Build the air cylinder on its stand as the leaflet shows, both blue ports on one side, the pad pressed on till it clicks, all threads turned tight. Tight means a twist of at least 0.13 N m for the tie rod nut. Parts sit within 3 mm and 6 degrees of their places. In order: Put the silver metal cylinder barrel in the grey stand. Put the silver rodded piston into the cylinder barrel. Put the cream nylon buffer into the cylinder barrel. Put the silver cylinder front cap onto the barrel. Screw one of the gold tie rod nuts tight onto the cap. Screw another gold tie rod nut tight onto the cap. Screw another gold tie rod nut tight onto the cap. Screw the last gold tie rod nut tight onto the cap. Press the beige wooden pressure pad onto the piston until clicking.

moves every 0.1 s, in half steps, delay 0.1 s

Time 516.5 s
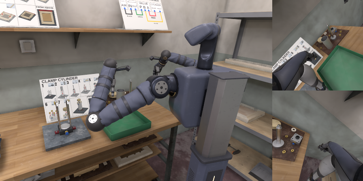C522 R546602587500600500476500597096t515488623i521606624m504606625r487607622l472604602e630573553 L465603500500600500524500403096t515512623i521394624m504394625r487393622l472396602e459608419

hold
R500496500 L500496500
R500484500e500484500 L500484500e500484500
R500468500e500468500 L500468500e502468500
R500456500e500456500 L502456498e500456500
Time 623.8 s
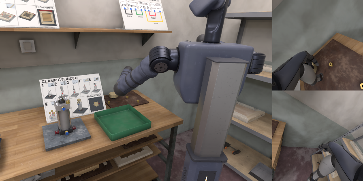C522 R608572571500600500504500600096t515488623i521606624m504606625r487607622l472604602e683547531 L481637597500600499542499409016t515475624i515431626m506457574r490460566l478461560e482596495

L517536529502494502500
L507528516
L504520506500498500500
hold
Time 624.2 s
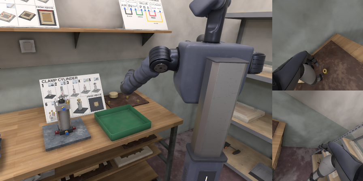C522 R608572571500600500504500600096t515488623i521606624m504606625r487607622l472604602e683547531 L485645604500600500546500411016t515475624i515431626m506457574r490460566l478461560e490597502

hold
hold
hold
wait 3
L498502500
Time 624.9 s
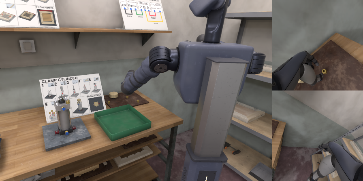C522 R608572571500600500504500600096t515488623i521606624m504606625r487607622l472604602e683547531 L485646605500600499546499411016t515475624i515431626m506457574r490460566l478461560e491597502

hold
hold
hold
L502516500
L502532502
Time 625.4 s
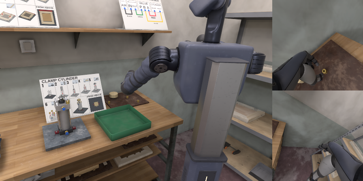C522 R608572571500600500504500600096t515488623i521606624m504606625r487607622l472604602e683547531 L485646605500600499546499411016t515475624i515431626m506457574r490460566l478461560e491597502

L502540500
L502538500
L500530500
L500518500
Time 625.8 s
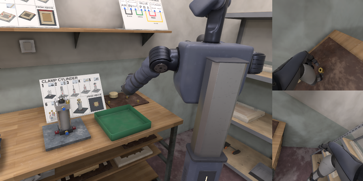C522 R608572571500600500504500600096t515488623i521606624m504606625r487607622l472604602e683547531 L485654605500600499546499411016t515475624i515431626m506457574r490460566l478461560e493598503

hold
L500502498500502500500
hold
L500500500
